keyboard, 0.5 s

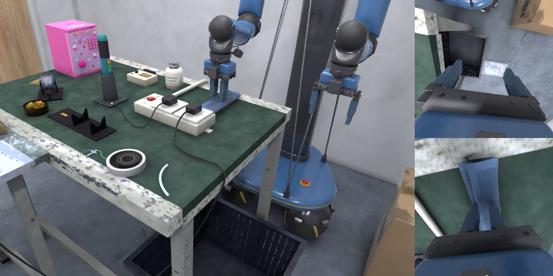R 53 430 971, 1 100 0, 82 -1 -57, 26. L 371 401 805, 0 100 0, 82 0 -57, 94. Camera 1210, 2 52 85, 100 -4 0

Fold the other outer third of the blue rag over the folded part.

R> a26 r5 w18
